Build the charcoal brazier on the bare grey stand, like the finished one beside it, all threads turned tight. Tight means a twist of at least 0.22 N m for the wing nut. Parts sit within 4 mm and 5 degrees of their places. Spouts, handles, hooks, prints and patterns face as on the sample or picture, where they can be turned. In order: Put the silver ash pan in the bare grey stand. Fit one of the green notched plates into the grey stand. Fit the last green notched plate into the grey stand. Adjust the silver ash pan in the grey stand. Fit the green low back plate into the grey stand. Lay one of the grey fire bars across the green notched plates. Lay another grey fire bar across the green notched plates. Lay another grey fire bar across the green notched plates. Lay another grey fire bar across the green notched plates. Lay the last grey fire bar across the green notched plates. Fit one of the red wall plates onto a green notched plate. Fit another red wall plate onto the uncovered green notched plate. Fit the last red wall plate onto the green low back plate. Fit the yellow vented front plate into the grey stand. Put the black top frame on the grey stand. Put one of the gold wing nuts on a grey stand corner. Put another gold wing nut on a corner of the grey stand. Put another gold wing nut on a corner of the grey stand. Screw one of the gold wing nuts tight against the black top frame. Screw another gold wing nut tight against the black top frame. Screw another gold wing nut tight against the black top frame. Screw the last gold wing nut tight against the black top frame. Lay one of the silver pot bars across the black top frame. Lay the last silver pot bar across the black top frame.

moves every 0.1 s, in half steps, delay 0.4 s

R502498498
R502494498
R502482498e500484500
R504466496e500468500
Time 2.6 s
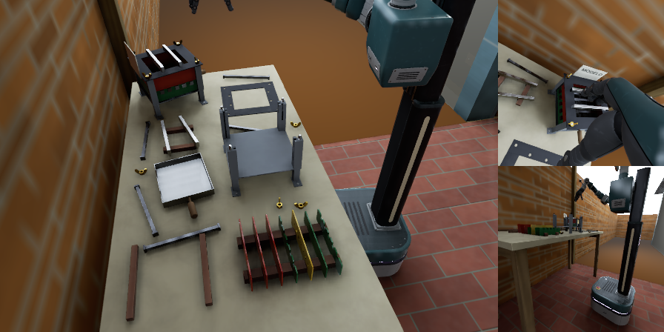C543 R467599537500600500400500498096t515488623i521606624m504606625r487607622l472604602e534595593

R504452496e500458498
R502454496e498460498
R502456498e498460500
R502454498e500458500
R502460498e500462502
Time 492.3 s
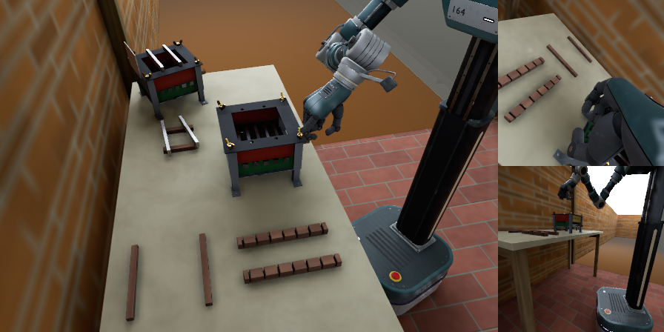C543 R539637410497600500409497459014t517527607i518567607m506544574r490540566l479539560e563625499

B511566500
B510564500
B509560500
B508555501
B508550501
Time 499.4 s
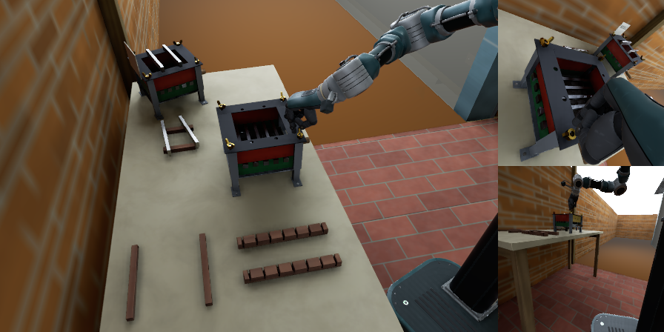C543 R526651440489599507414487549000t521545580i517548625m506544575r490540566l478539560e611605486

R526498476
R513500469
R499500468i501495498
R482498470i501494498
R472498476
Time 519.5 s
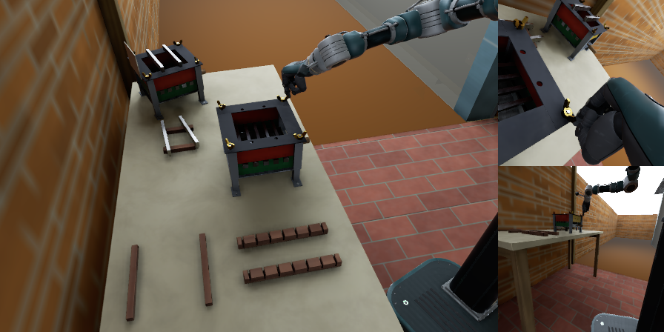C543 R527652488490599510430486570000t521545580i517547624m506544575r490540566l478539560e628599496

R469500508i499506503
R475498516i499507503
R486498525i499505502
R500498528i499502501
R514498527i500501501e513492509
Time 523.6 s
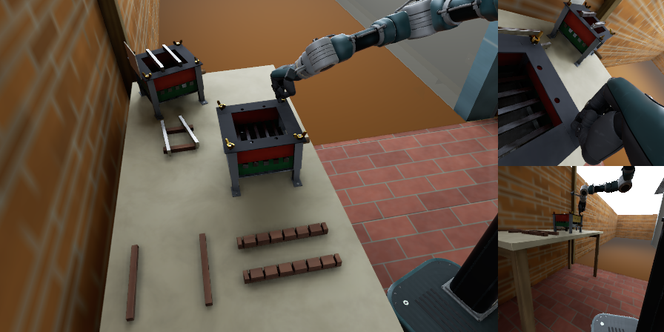C543 R518652484490599509429486569000t521544580i519540621m506544575r490540566l478539560e618598493

R499498512i496520506
R499498518i496521506
R498498520i496522506
R500498524i496524507
R500498526i495525507
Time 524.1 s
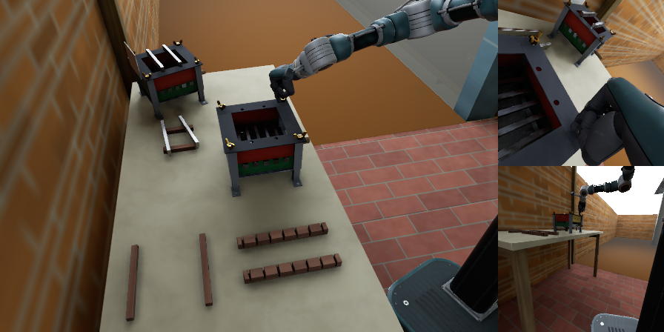C543 R517652484490599509429486569000t521543581i519539621m506544575r490540566l478539560e618598493

R502498526i495526507
R504498524t500501500i495527508
R504498524i495529508
Ri494531508
Ri494533508
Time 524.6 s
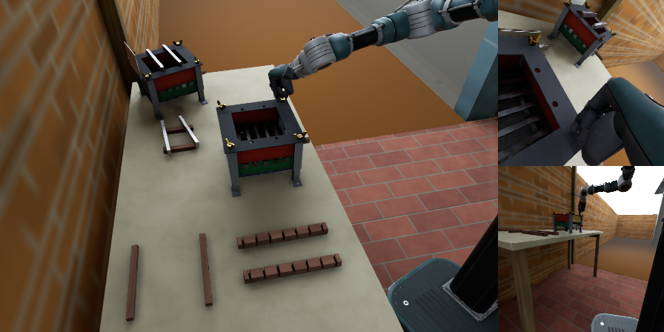C543 R516652485489599509429486569000t521543581i519537620m506544575r490540566l478539560e618598493

Ri494534508
Ri494536508
Ri494537508
Ri493538508
R504498520i493540508
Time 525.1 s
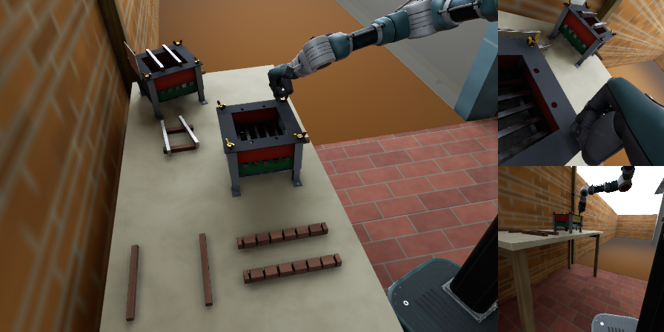C543 R516652485489599508429486569000t521543581i519537620m506544575r490540566l478539560e619598493

R507498509
R512496495i494537507e496496500
R513488491i494537506
R512476495
R519462514i495530503
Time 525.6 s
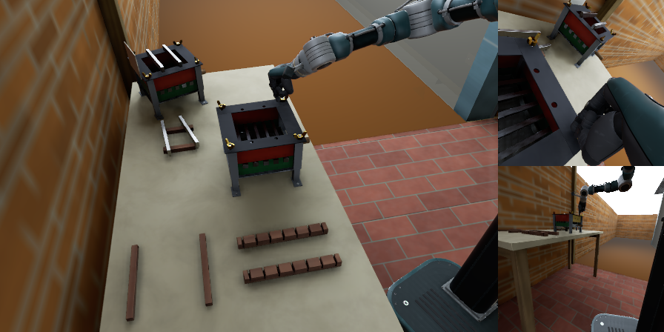C543 R516652485489599508429486569000t521543581i519539621m506544575r490540566l478539560e619598493

R528454530i495529502
R533468537i496520502
R528482524i502483498
R515490509i504476497
Ri503478496
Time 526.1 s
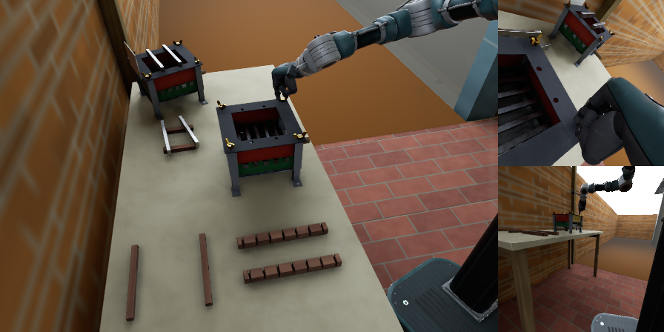C543 R519649483489599509429486569000t521544580i516555627m506544575r490540566l478539560e620597495

hold
hold
R504488500
R504478500
R502476498
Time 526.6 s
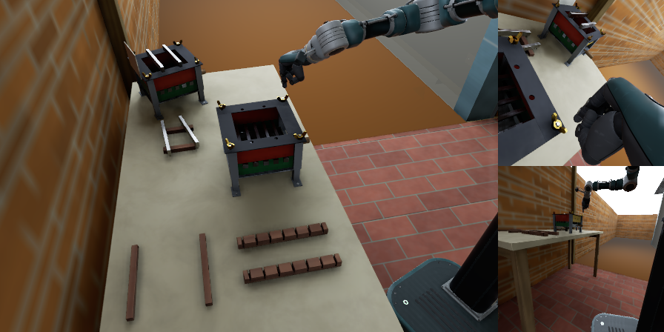C543 R524644489489599510430486570000t521544580i517553626m506544575r490540566l478539560e626597497

R502478498
R502486498
R502494498
hold
hold
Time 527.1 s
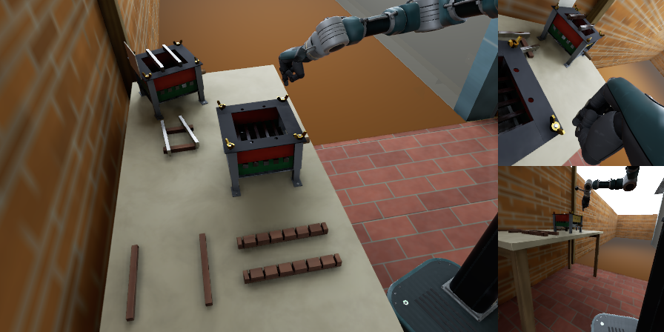C543 R524641489490599510430486570000t521544580i517548625m506544575r490540566l478539560e626596497

B500499500
B501496500
B501492500
B502487500
B502483500
B503479500
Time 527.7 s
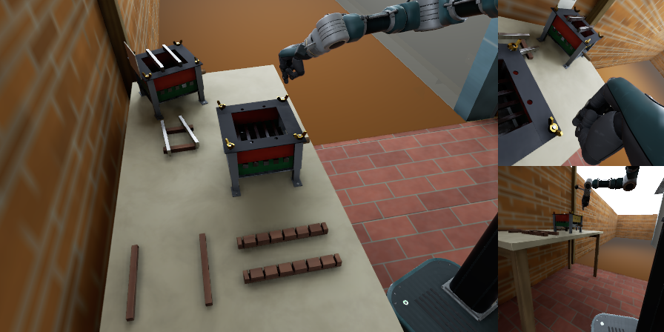C543 R524639489490599510430486570000t521544580i517548625m506544575r490540566l478539560e626596497

B504476500
B505472500
B505469500
B505466500
B506463500
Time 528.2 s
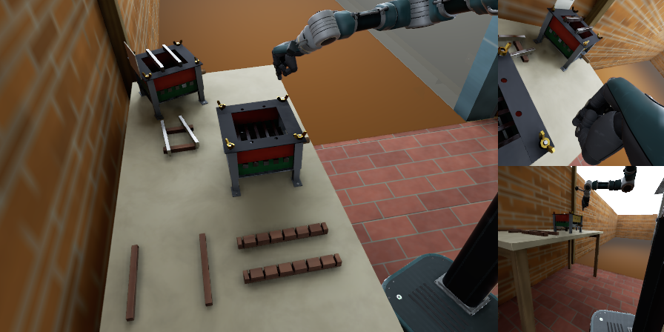C543 R519639496490599510430486570000t521544580i517548625m506544575r490540566l478539560e621596503

B506460500
B507458500
B507456500
B507454500
B507453500
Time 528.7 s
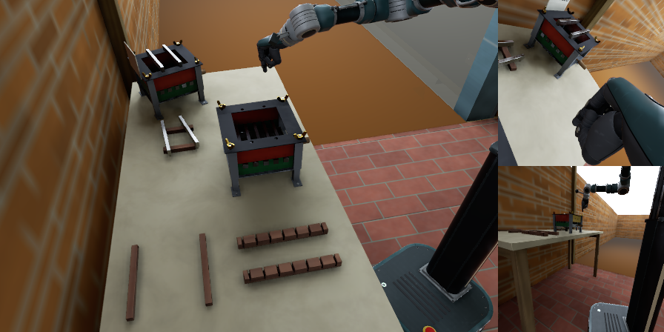C543 R507639510490599510430486570000t521544580i517548625m506544575r490540566l478539560e610596516

B508452500
B508452500
B508452500
B507452500
B507452500
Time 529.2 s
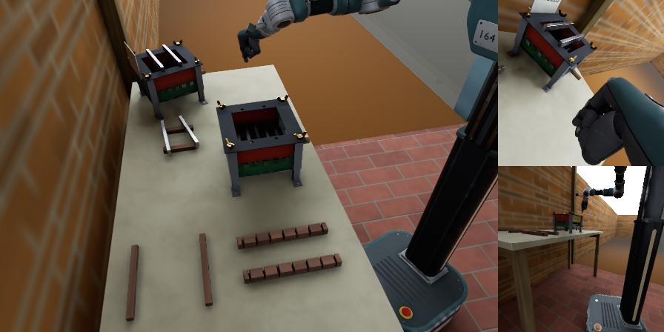C543 R491639529490599510430486570000t521544580i517548625m506544575r490540566l478539560e595596535

B507453500
B508454500
B507456500
B507458500
B506461500
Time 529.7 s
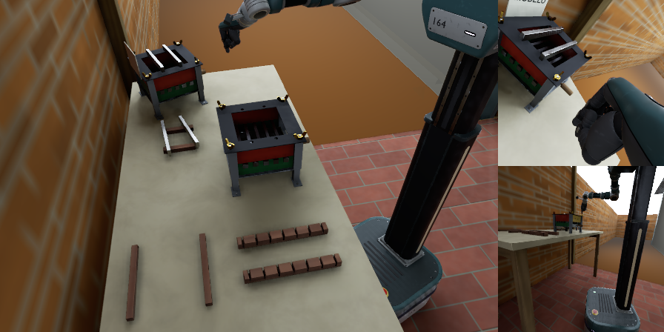C543 R475639549490599510430486570000t521544580i517548625m506544575r490540566l478539560e578596555

B506463500
B505466500
B505469500
B505472500
B504476500
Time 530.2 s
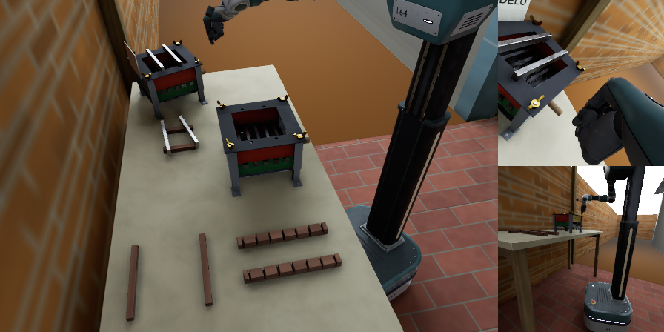C543 R460639567490599510430486570000t521544580i517548625m506544575r490540566l478539560e563596573

B503480500
B502484500
B502488500
B501492500
hold
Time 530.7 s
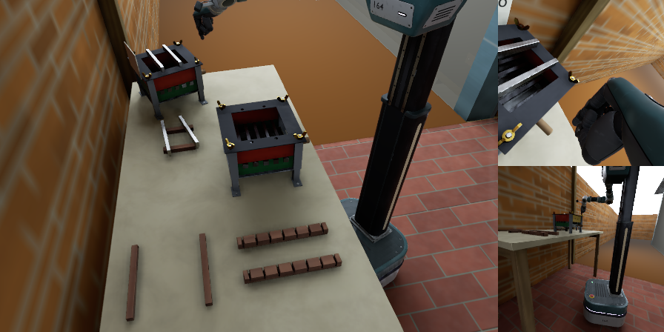C543 R450639579490599510430486570000t521544580i517548625m506544575r490540566l478539560e552596586

hold
hold
R508500477500494500500
R514502451500490500500
R522502426500484500500
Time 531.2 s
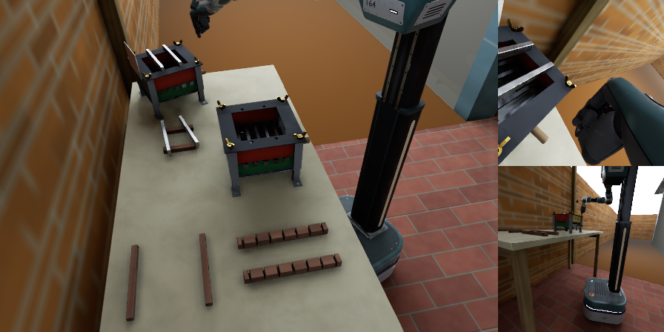C543 R447639582490599510430486570000t521544580i517548625m506544575r490540566l478539560e548596591

R528502406500480500500e500500500
R530502396500476500500e494496500
R529504394500476500500e488500497
R529504394498476500500e480500494
R529502394498476500500e474498494
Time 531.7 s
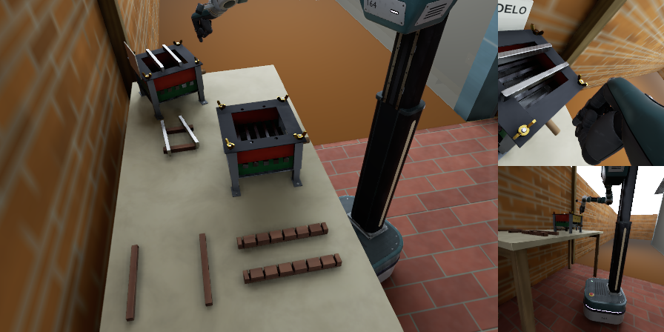C543 R450640570489599509424486563000t521544580i517548625m506544575r490540566l478539560e549597590

R529502394500476500500e469500489
R529504394500476500500e465506483
R529504394498476500500e464512479
R531504394498476498500
R531502394500476498500
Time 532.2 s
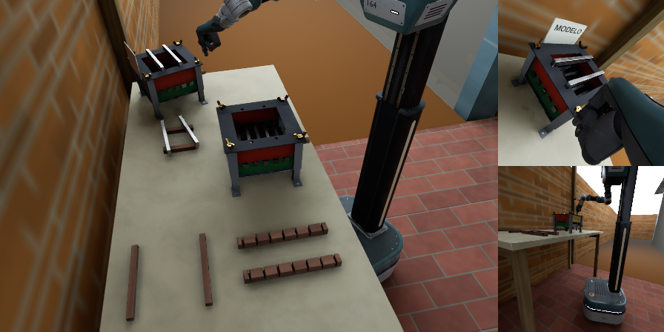C543 R457641542487599506412485544000t521544580i517548625m506544575r490540566l478539560e545596589

R531502394500476500500
R529502394498476500500
R529504394498476500500
R528504398498476500500
R528502406500478500500
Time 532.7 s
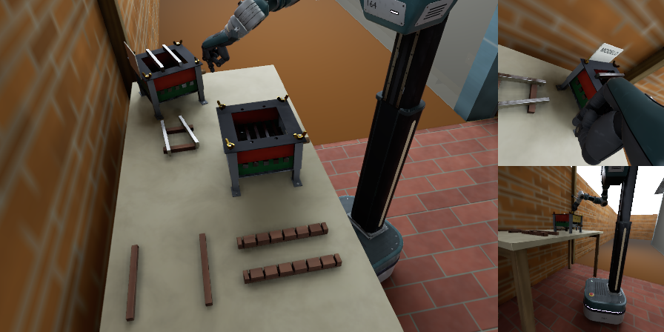C543 R465642514486599504404486524000t521544580i517548625m506544575r490540566l478539560e535602581

R522502426500484500500e484526455
R516500447498488500500
R510500473
hold
hold
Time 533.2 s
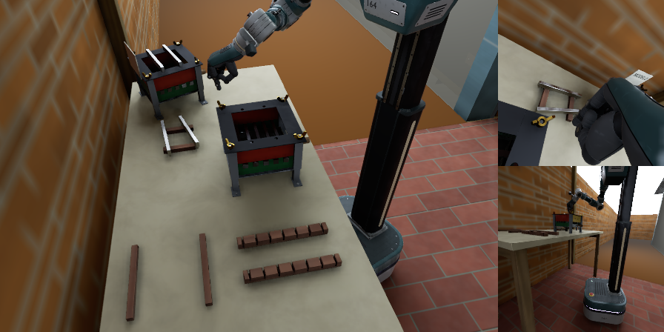C543 R472643487486599501401486503000t521544580i517548625m506544575r490540566l478539560e529616565

hold
hold
hold
hold
R504500500
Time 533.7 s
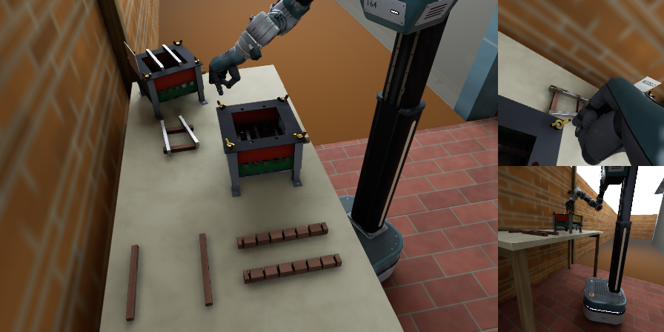C543 R473643482486599500401486500000t521544580i517548625m506544575r490540566l478539560e527618560

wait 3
R493506491
R483516483
R480524478502498502500
R482528480
R491528489
R500526498
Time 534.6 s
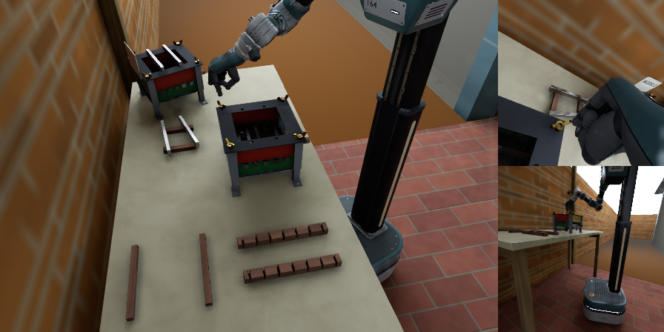C543 R472644482486599500401486500000t521544580i517548625m506544575r490540566l478539560e527619560

R507516513
R514504525
R524498526
R533500519
R536500507
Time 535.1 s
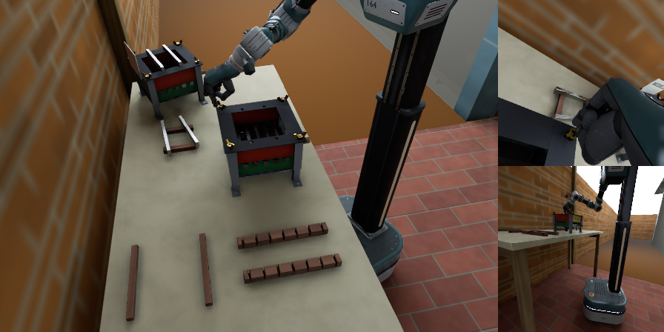C543 R468652478486599500401486499000t521544580i517548625m506544575r490540566l478539560e527621556

R535498495i501496499e506502504
R528498480e499508490
R518500471i501495498
R505498464i501495498
R493498463i501496499
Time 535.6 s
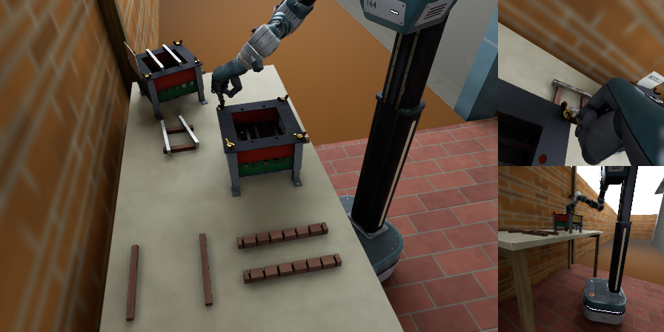C543 R474652483485599500401485499000t521544580i517551626m506544575r490540566l478539560e531620562

R478498470i500499500
R470500479i499500500
R467500491i499501500
R470500504i499502501
R477500516i499505502
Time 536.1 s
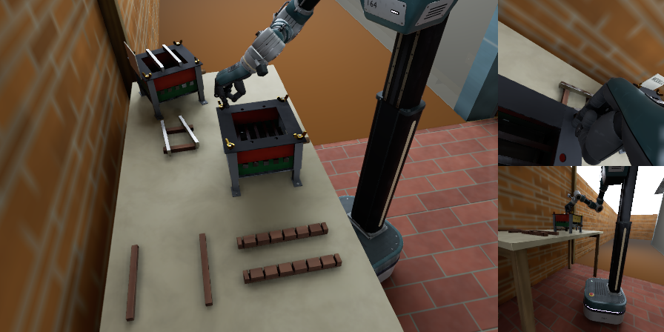C543 R476652476486599500401486499000t521544580i518544623m506544575r490540566l478539560e530623556

R488498527i499506502
R501498532i499506502
R513498533
R526500528i499505502e511482535
R534500521i499504501
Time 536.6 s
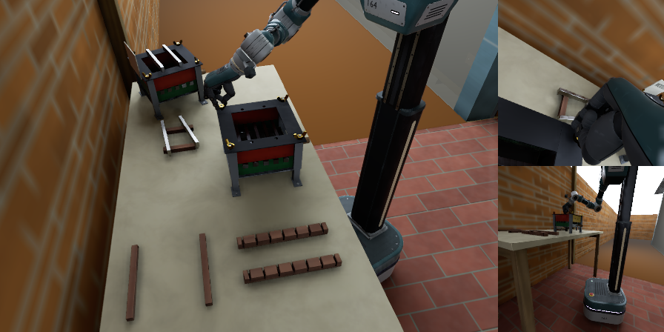C543 R468652476486599500401486499000t521544580i518543623m506544575r490540566l478539560e527623553

R537500509
R537500495i500497499
R530500480i500497499
R520500472i500497499
R505498464i500497499
